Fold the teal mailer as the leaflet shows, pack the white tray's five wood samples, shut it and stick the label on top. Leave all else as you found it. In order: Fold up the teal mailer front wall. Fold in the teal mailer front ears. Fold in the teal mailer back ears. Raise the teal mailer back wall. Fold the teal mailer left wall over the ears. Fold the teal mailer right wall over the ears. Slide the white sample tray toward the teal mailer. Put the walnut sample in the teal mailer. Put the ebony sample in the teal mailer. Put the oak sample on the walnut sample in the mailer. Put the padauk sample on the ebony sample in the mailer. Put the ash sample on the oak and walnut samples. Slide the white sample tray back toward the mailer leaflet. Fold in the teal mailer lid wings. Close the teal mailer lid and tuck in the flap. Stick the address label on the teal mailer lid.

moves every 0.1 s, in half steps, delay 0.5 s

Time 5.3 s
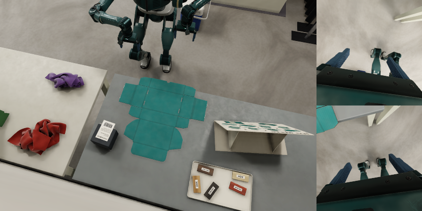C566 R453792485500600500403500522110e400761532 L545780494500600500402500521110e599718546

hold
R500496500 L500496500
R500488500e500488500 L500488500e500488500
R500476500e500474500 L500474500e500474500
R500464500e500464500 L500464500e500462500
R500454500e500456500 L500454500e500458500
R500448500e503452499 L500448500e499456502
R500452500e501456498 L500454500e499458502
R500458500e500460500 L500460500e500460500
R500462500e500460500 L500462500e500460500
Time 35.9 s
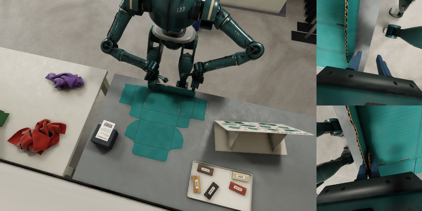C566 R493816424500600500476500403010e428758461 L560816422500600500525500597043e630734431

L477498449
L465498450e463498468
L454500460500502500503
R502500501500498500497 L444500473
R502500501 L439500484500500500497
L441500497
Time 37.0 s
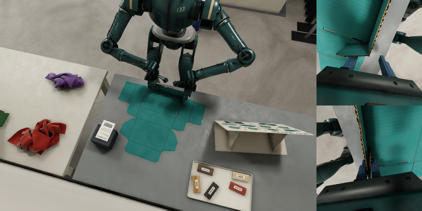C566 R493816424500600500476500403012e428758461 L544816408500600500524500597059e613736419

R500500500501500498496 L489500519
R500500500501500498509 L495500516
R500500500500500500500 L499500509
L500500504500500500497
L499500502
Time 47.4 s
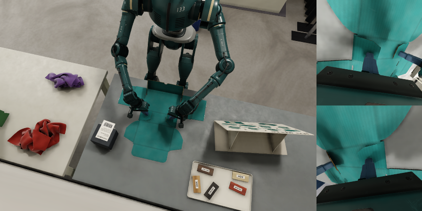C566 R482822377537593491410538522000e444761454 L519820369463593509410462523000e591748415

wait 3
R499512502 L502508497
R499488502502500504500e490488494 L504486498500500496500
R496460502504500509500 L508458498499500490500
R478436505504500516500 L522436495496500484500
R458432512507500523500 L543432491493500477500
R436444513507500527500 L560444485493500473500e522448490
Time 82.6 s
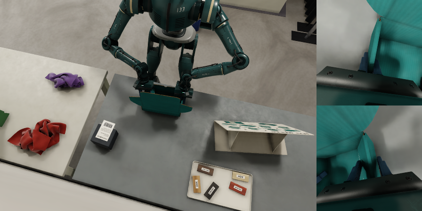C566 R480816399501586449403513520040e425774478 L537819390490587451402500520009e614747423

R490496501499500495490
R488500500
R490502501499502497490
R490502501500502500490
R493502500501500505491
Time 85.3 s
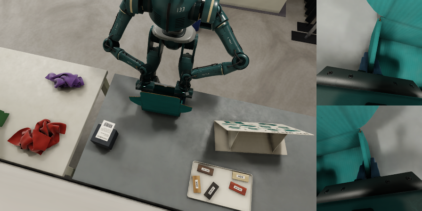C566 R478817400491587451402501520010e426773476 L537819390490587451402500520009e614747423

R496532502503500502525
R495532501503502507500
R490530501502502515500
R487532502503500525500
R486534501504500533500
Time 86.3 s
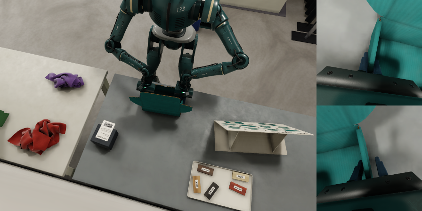C566 R476820400479587455403487519035e431773472 L538819390491587451402500519009e614747423

R505494496491502480500
R504498498494502487500
hold
hold
R499500502499500502476
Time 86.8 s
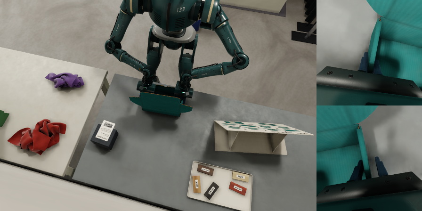C566 R477819400484588454402492519030e428773474 L538819390490587451402500520009e614747423

R499500502
hold
hold
hold
hold
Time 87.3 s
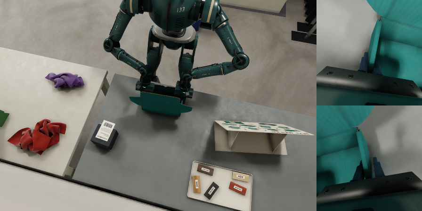C566 R478819400490587451402500521024e427773476 L538819390490587451402500520009e614746423

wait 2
B500501497
B500504488
B500509475
R498500499 B501513462
B502517450
B503520440
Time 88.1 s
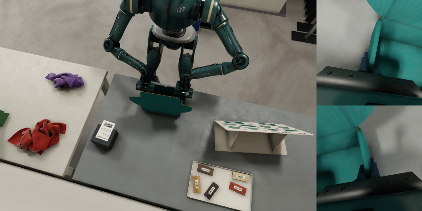C566 R478819400490587451402500520009e427773476 L537819390490587451402500520009e614747423

B503523433
B503525428
B503526426
B503526426
B503524430
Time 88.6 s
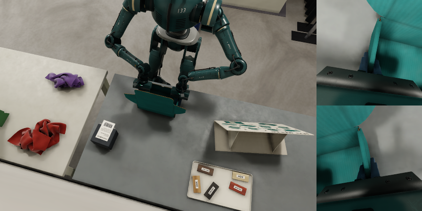C566 R469819405483587453406500533009e430773489 L527819387484587453405500533009e606747407

B503522434
B503520441
B502517450
B501513462
B501509474
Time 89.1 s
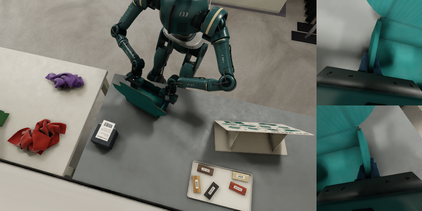C566 R454819418471587459418500558009e439773510 L505819385471587459418500557009e586747383

B501504488
hold
hold
hold
hold
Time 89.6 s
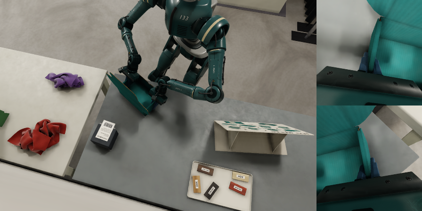C566 R446819430464587466431500572009e448773521 L489819387464586465430500572009e571747371

R500500500500500500521 L500500500500500500521
hold
hold
hold
hold
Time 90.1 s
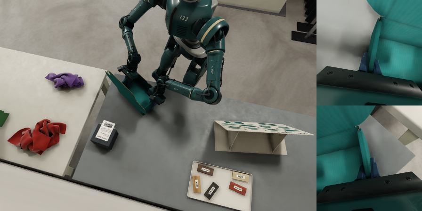C566 R445819430463587466432500573009e448773522 L488819388464586465431500573009e570747370

hold
R502490501 L502490501
R510462504 L511460505
R515428507 L516426505
R519402511503496499500 L512400500
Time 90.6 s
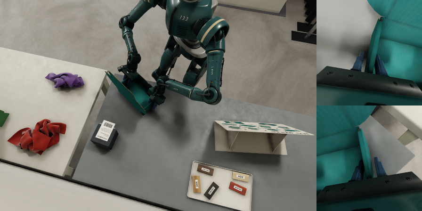C566 R445819430463587466432500573030e448773522 L488819388464586465431500573030e570747370

R517394527509488496520 L510396483e523446486
R510412560517478492500 L529426445501494498500e549446488
R501436590522468490500 L550456414501490498492
R496458610525464490500 L572482406503486499500
R492472617526464488500e470452594 L578498407502482501500
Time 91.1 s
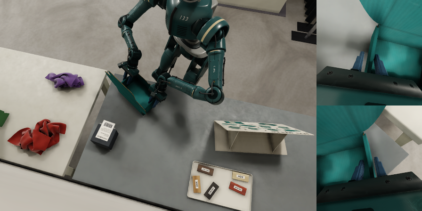C566 R448805432464587466431499572030e445770521 L491804388463586465431500573030e574741368

R490476623526464488500 L573504399501480498500
R491478621524464487500 L560502394501480498500
R490480623526464488500 L559502388503480499500
R490480611526464488500 L560504391503482499500
R492484594526464488500 L558504390501482498500
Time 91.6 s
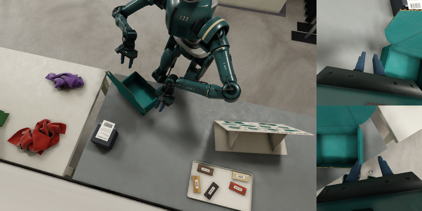C566 R449789453479594474415495553050e438762531 L503793370467587464425500567022e589731367

R495488570522470487500 L556502389500480500500
R497494536513484494500 L558502390501480498500e508490502
R499498509505494499500 L558504390501482498500e498494499
L558508390500482500500e491498495
L557516392501482498500
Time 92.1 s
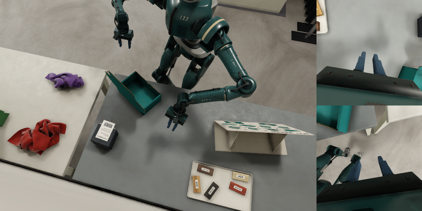C566 R446782486497600494401498517050e436745561 L522795337476588460414499550022e607727372

L555528395501480498500
L551544405501482498500
L540550423500486500500
L529542445500490500500
L515524472
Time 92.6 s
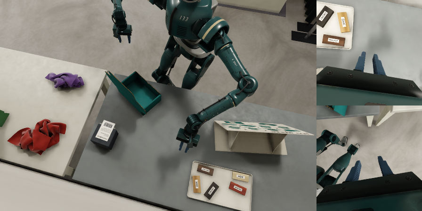C566 R446781491500600500400500509050e436744563 L538797307484589458406500534022e606726372

hold
hold
hold
hold
L501536505
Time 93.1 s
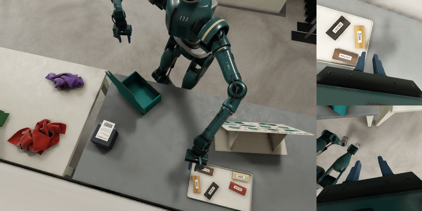C566 R446781491500600500400500509050e436743563 L548807288490590458403500523022e596731369

L505566510
L505564508
L501544503
R499500502 L500526500
L500516500
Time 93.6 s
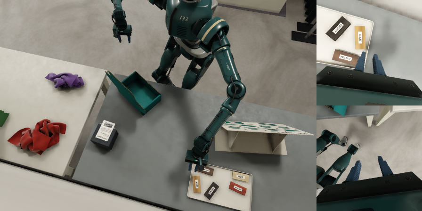C566 R446781491500600500400500509050e436743563 L548810289490590458403500523022e595733369

hold
hold
L498500499498500499478
hold
L499500502500500500500
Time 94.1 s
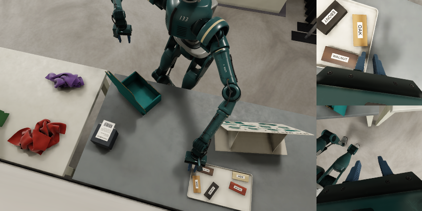C566 R446781491500600500400500509050e436743563 L548822290490590458403500523022e592738369

hold
hold
L500500500
hold
hold
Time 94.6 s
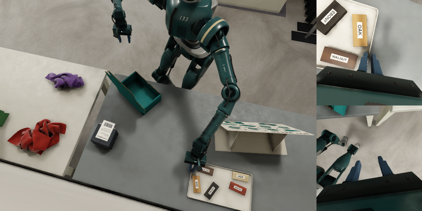C566 R446781491500600500400500509050e436743563 L548822290490590457403500523003e592738369

L491498506500502500500
L479496515500506500500
L464496527500512500500
L456498537500516500500
L446498549502522501500
L439498561502526501500e505486499
L441498569500528500500
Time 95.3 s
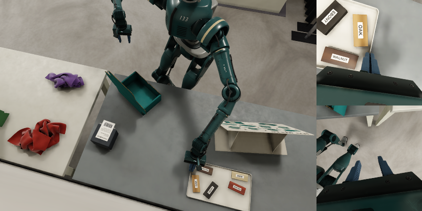C566 R446781491500600500400500509050e436743563 L546822292489590457403500525003e592737369

L446498573500530500500
L453500572500530500500
L457500574502530501500
L462500578502532501500
L471500578501532498500
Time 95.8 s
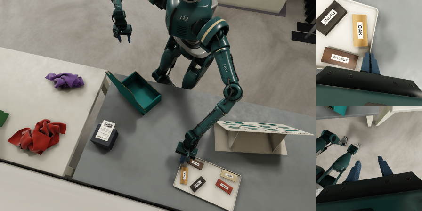C566 R446781491500600500400500509050e436743563 L532821306480590460411500545003e594735369

L478500578501530498500
L486500576500530500500
L497500573502532501500
L507498572502532501500
L513500574500530500500
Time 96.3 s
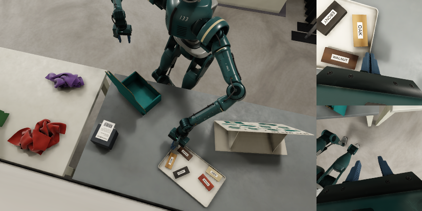C566 R446781491500600500400500509050e436743563 L521821327470590468428500569003e598734370

L519500573500530500500
L523498573501530498500
L529500576501530498500
L533500576500530500500
L537500577500532500500
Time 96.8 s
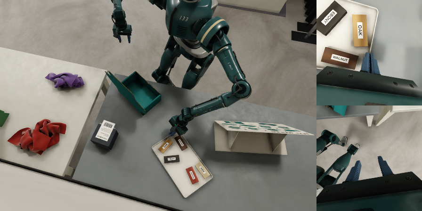C566 R446781491500600500400500509050e436743563 L521822347462590478451500587003e605732372

L542500577501532498500
L543500575501530498500
L542500566500524500500
L538500553500520500500
L528500538501516498500
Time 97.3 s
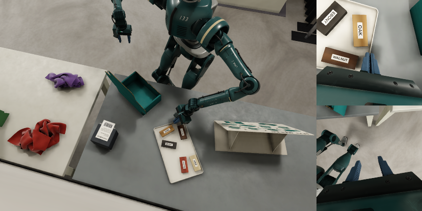C566 R446781491500600500400500509050e436743563 L529821367457590490478501598003e615729376

L519502526501510498500
L511502513500506500500
L504502505
hold
hold
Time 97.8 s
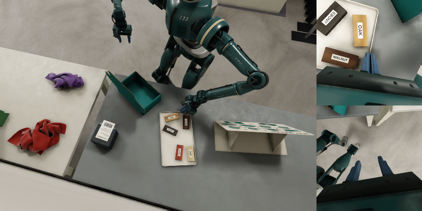C566 R446781491500600500400500509050e436743563 L539821383456590500500500600003e622724381

L500502500501500498514
hold
L498500499500500500500
hold
L496480484499500497540
L492444455497502489540
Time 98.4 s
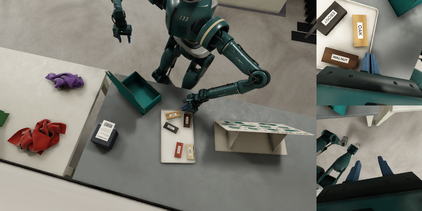C566 R446781491500600500400500509050e436743563 L541822385456590501503500600003e623724381

L499428448498506476540
L521438461499510460540
L532466459498512450540
L531496437498510450540
L520508440497506463540e454516467
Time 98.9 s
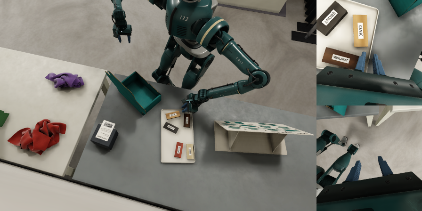C566 R446781491500600500400500509050e436743563 L540819382458591501503500600030e624722382

L509506470497504482538
L502500492
hold
hold
L505536499500498500500
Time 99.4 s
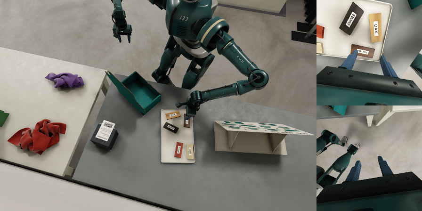C566 R446781491500600500400500509050e436743563 L546808368495600501511500599075e617724377

L512566500500496500500
L509564501500496500500
L504544500
L500526500
L500516500
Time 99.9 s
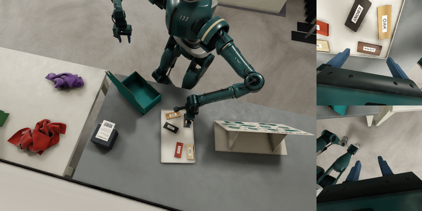C566 R446781491500600500400500509050e436743563 L546809365500600500512500599108e615725376

L500508500
hold
hold
L500500500500500500470
hold
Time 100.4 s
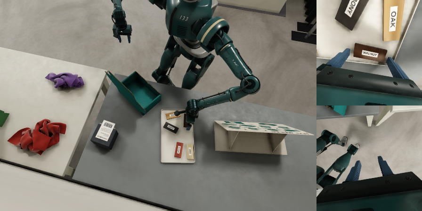C566 R446781491500600500400500509050e436743563 L548822366500600500510500599108e612728375

hold
hold
hold
hold
hold
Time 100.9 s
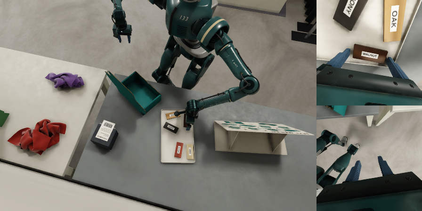C566 R446781491500600500400500509050e436743563 L548823366500600500510500599099e612728375

hold
L493462503500502500500
L486422508500504500500
L471398517500516500500
L450394528501526498500
L424416540501532498500
L400446552500532500500e415508462
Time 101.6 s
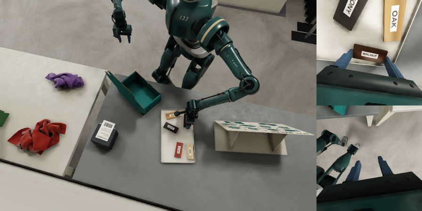C566 R446781491500600500400500509050e436743563 L547820366500600500511500599089e613728375

L385474558500532500500
L382492559500532500500
L381500561500532500500
L381500561500532500500
L381500561500532500500
